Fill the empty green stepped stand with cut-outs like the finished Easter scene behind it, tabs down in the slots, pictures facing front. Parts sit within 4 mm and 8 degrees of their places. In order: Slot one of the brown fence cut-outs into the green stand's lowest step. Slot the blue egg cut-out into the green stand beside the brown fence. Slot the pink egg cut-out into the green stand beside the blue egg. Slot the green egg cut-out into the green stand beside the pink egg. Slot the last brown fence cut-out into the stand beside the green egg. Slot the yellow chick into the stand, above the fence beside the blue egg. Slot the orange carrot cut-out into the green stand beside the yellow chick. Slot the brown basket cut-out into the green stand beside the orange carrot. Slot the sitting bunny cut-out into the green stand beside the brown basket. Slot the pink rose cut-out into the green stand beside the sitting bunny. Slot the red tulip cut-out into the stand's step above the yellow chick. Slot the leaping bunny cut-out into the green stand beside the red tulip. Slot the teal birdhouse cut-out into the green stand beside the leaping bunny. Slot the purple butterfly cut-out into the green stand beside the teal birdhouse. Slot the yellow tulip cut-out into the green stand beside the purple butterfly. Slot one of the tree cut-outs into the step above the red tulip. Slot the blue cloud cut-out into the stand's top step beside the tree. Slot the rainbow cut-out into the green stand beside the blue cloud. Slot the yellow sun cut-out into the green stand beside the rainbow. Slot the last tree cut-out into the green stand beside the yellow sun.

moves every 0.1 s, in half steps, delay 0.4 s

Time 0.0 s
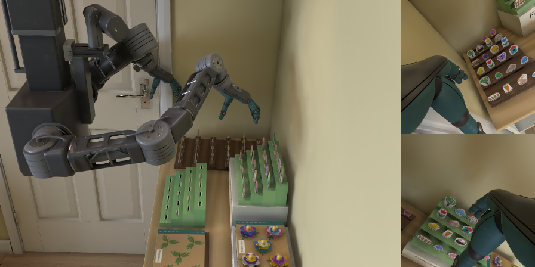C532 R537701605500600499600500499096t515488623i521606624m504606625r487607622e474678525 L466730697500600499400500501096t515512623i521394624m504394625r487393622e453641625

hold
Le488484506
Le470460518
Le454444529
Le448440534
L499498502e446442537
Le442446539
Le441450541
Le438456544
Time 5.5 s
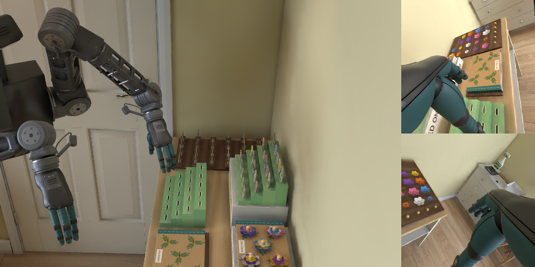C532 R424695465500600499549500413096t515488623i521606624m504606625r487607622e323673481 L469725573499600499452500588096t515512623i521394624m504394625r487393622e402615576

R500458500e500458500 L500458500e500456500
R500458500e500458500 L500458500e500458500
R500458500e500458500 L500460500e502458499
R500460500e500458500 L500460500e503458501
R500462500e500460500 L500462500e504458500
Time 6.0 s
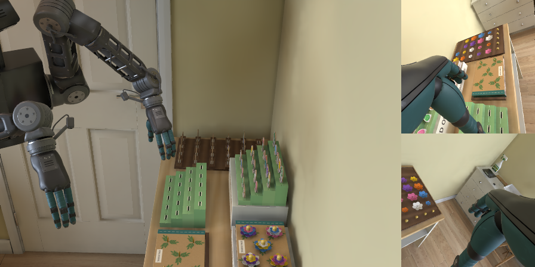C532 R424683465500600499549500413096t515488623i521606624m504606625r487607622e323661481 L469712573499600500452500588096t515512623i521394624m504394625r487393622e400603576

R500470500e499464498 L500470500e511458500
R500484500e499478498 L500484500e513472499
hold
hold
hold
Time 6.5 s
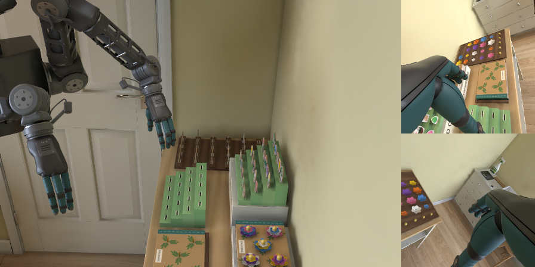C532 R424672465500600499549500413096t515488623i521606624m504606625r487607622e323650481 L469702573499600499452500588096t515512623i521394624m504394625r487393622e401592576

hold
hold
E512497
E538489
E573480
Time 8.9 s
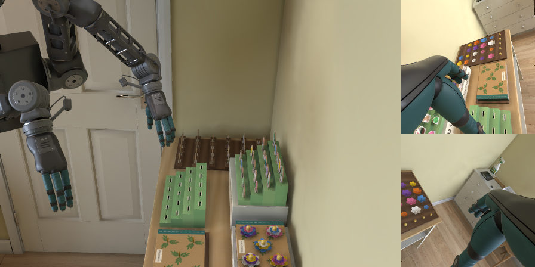C532 R424671465500600499549500413096t515488623i521606624m504606625r487607622e323648481 L469701573499600500452500588096t515512623i522395624m504394625r487414622e402589576

Lr500500495
hold
L501502504502500500500
L502508511506502501500
L502516517512502501500
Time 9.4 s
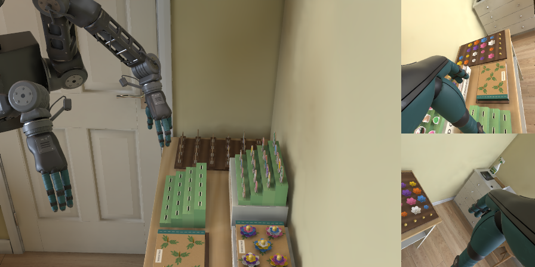C532 R424671465500600499549500413096t515488623i521606624m504606625r487607622e323648481 L469700573499600500452500588096t515512623i524395624m506394625r490461570e402589576

L503524525518502502500
L502530535522504503500
L504534546528506504500e524518477
L506538555532508503500e526522473
L508540563538510504500e530528466
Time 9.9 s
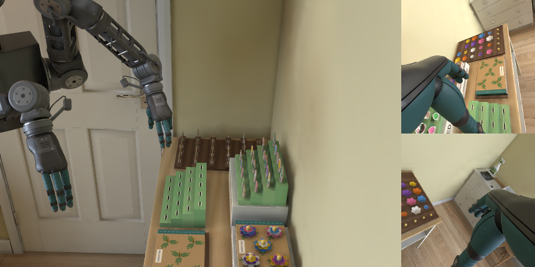C532 R424671465500600499549500413096t515488623i521606624m504606625r487607622e323648481 L469703575499600505453495588096t515512623i524395624m506394625r490460566e403590575

L508540574542510505500e534534458
L510538582546512506500e534540456
L510534592552516505500e537548455
L512528601556518506500e537554453
L517520606558520507500e540560451
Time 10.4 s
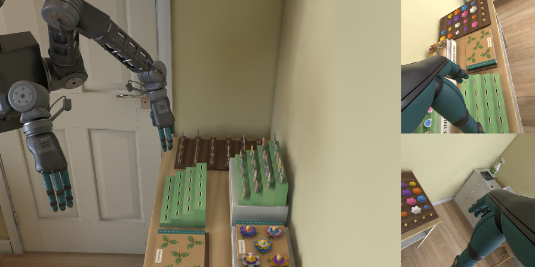C532 R424671465500600499549500413096t515488623i521606624m504606625r487607622e323648481 L470712590496594533460469586096t515512623i524395624m506394625r490460566e410595568

L520512613559522509500e541570452
L525500616563526510500e541578454
L530490615565528512500e540584458
L537480611566532515500e539590462
L542470606566534517500e536598465
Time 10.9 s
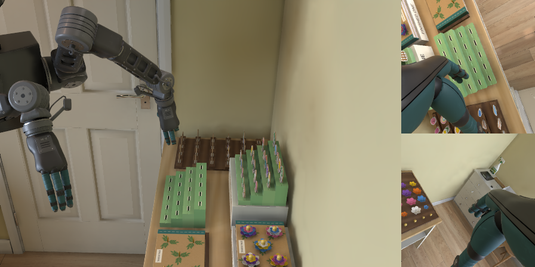C532 R424671465500600499549500413096t515488623i521606624m504606625r487607622e323648481 L474718617500569572475430567096t515512623i524395624m506394625r490460566e420607556

L550462599568538517500e534602469
L556456590567540521500e530606474
L563452577566540525500e529612482
L568450564566542527500e525614489
L571452551563544530500
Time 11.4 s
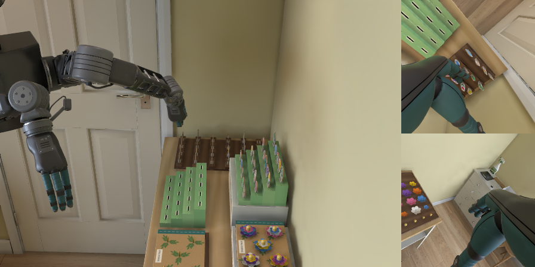C532 R424671465500600499549500413096t515488623i521606624m504606625r487607622e323648481 L484712647518520596498402521096t515512623i524395624m506394625r490460566e430629546

L574460537562544534500
L576468525559544538500
L577478515556542541500
L576488507554540543500
L571500502552538544500e501608531
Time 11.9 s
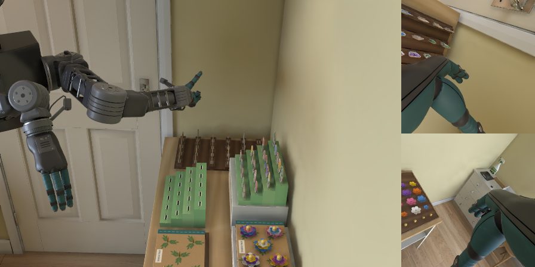C532 R424671465500600499549500413096t515488623i521606624m504606625r487607622e323647481 L502698664553476581518410461096t515512623i524395624m506394625r490460566e438656543

L564510500547536545500e498604536
L558522497545534547500e495596540
L552530497542530548500e492586543
L543538499539526548500e490580547
L534542502535522547500e487574548
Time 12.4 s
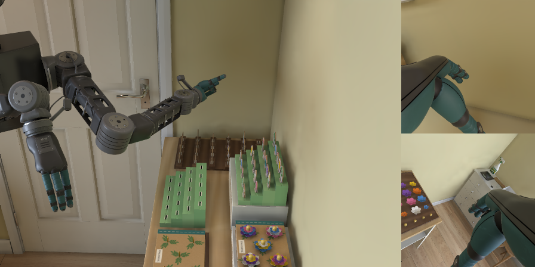C532 R424671465500600499549500413096t515488623i521606624m504606625r487607622e323648481 L523694666587473542523448418096t515512623i524395624m506394625r490460566e440685548

L528546504533520544500
L521546509531518544500
L514544511528514541500e488552546
L510542512525510536500e486548544
L505540515522508531500e487542540
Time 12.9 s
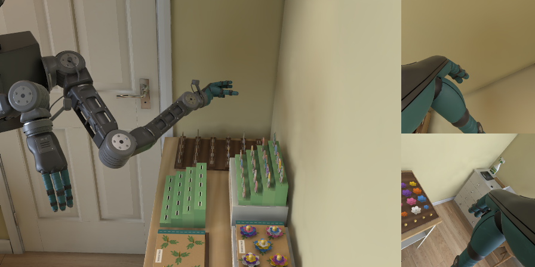C532 R424671465500600499549500413096t515488623i521606624m504606625r487607622e323648481 L536704664599504514515489402096t515512623i524395624m506394625r490460566e438706559

L503534515520508529500e490532537
L501528515517506526500e491526531
L497524512514504521500e492522525
L498520510511502517500e494518519
L498514508508502512500
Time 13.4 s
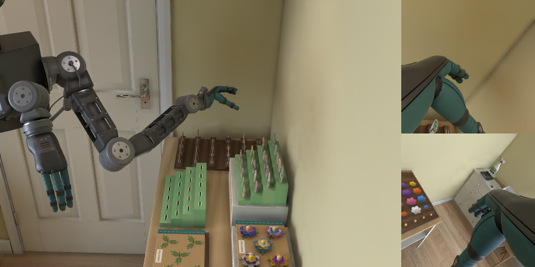C532 R424671465500600499549500413096t515488623i521606624m504606625r487607622e323648481 L538716667594534508503515401096t515512623i524395624m506394625r490460566e435719571

hold
L500502502
L500500500500500500500
hold
hold
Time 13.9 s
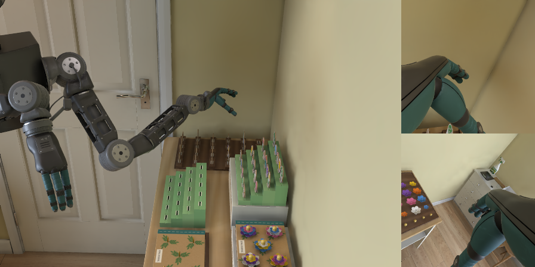C532 R424671465500600499549500413096t515488623i521606624m504606625r487607622e323648481 L538721670588547510497525403096t515512623i524395624m506394625r490460566e434725577

L499504504503504503500t500490501i500514501m500511500
L498508510507510508500t500488501i500515501m500512500
L498514520510516512500t500487501i500513500m500512500
L499516524511518513500t500488500i500511500m500512500
L498522528515522516500t500487500i500512500m500512500
L496524528515526518500t500488500i500512500m500512500
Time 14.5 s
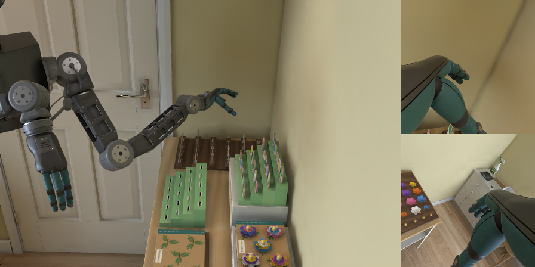C532 R424671465500600499549500413096t515488623i521606624m504606625r487607622e323648481 L538722670587548509495526404091t515507624i524403626m506399625r490460566e433726578

L496526528516528520500t500488500i500512500m500512500
L498524526516526520500t500489500i500512500m500512500
L501526525516526518500t500490500i500512500m500512500
L499526524516526518500t500491500m500512500
L497526524516528520500t500490500i500506500m500507500
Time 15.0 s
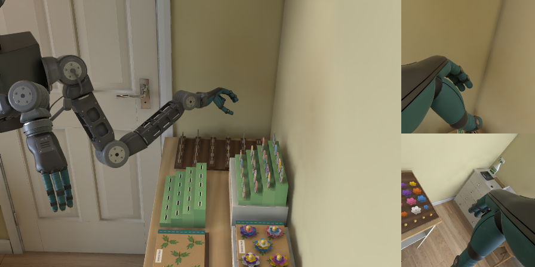C532 R424671465500600499549500413096t515488623i521606624m504606625r487607622e323648481 L537727676580560499473535410053t515488624i524422625m506418625r490460566e426736598

L499526522516528520500t500491500i500504500m500505500
L500528518516526518500t500496500m500504500
L500528518516526518500m500501500
L500528516516526518500t500495499i499503499m500504499r500500499
L500526516516526520500t500498500i499500500m500501500r499500500
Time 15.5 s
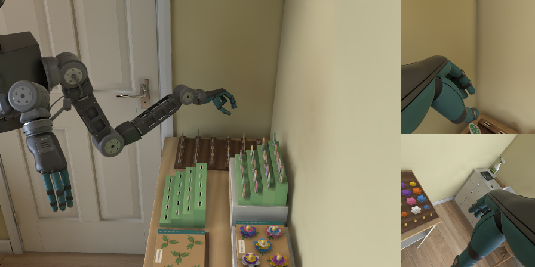C532 R424671465500600499549500413096t515488623i521606624m504606625r487607622e323648481 L537735682567573492446541426023t515473625i524436626m506435625r490460566e417739622

L501528515516526520500t500499500i500499500r499500500
L501530515516528520500r500500501e493468568
L501530513516528518500r501500500e496466563
L502530511516526518500
L501532506515526518500
